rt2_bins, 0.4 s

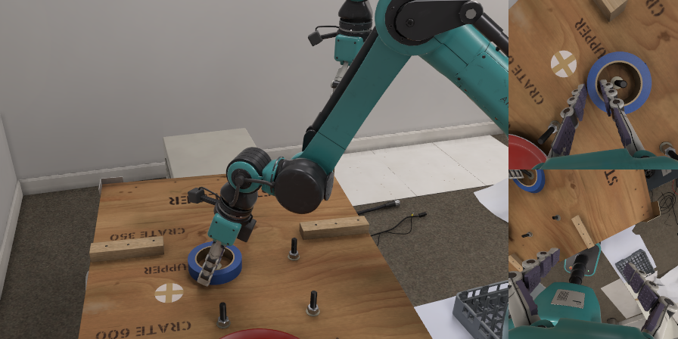R 495 -56 433, 0 0 -100, 0 -100 0, 116. L 640 270 175, 33 9 -94, 26 -97 0, 28. Camera 135 949 870, 44 -75 -48, -86 -50 0

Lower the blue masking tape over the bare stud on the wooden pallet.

0 128 128 128 128 128 128 0 128 128 138 128 128 128 185
